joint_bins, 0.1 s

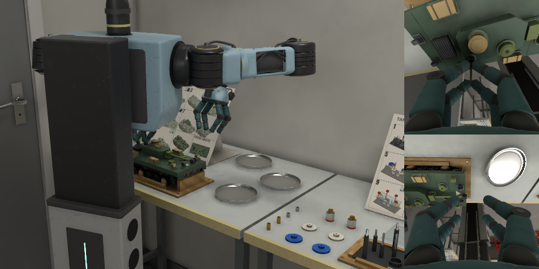R joints 92 49 -99 116 -74 85 -7, 354 -139 980, -30 10 -95, -32 -95 0, 36, tips 18 -26 131, 19 26 131, -19 27 131, -19 -27 131. L joints 78 31 -95 109 -91 96 -46, 343 103 919, -25 18 -95, -58 -82 0, 1, tips 19 8 131, 19 -9 131, -19 -8 131, -19 6 132. Torso joints 738. Base. Camera -1106 -678 1449, 89 34 -30, 36 -93 0

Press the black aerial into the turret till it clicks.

128 128 128 128 128 128 128 82 128 128 128 128 128 128 128 128 128 128 128 128 127 127 127 126 126 127 127 1 128 126 126 128 133 127 128 132 126 128 124 126 128 128 128 128
